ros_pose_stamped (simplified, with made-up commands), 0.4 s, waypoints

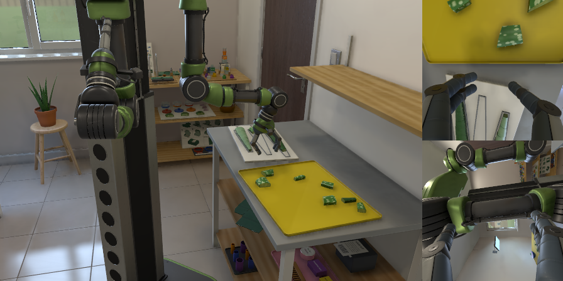R 117 -264 1373, -57 81 14, -12 9 -99, 126, tips 0 -75 146, 12 74 147, -12 74 147. L 293 424 881, 15 15 -98, -78 -59 -21, 54, tips 0 36 145, 12 -35 146, -12 -35 146. Base. Camera 784 -940 1530, -45 80 -39, 87 49 0
right_pose: {position: {x: 0.1170, y: -0.2636, z: 1.3732}, orientation: {x: -0.627, y: -0.186, z: 0.245, w: 0.716}}
right_gripper: {position: 0.1261}
right_thumb: {thumb_x: 0.0000, thumb_y: -0.0748, thumb_z: 0.1456}
right_index: {index_x: 0.0115, index_y: 0.0736, index_z: 0.1467}
right_middle: {middle_x: -0.0115, middle_y: 0.0736, middle_z: 0.1467}
left_pose: {position: {x: 0.2929, y: 0.4243, z: 0.8806}, orientation: {x: -0.891, y: 0.442, z: -0.033, w: 0.100}}
left_gripper: {position: 0.0539}
left_thumb: {thumb_x: 0.0000, thumb_y: 0.0362, thumb_z: 0.1455}
left_index: {index_x: 0.0115, index_y: -0.0348, index_z: 0.1465}
left_middle: {middle_x: -0.0115, middle_y: -0.0349, middle_z: 0.1464}
base: {forward: 0.0000, left: 0.0000, turn_left: 0.000}

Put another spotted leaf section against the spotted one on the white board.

right_pose: {position: {x: 0.1169, y: -0.2636, z: 1.3732}, orientation: {x: -0.627, y: -0.186, z: 0.244, w: 0.716}}
left_pose: {position: {x: 0.3397, y: 0.2768, z: 0.8597}, orientation: {x: -0.917, y: 0.396, z: -0.028, w: 0.026}}
left_gripper: {position: 0.0547}
left_thumb: {thumb_x: 0.0000, thumb_y: 0.0364, thumb_z: 0.1455}
left_index: {index_x: 0.0115, index_y: -0.0353, index_z: 0.1464}
left_middle: {middle_x: -0.0115, middle_y: -0.0353, middle_z: 0.1463}
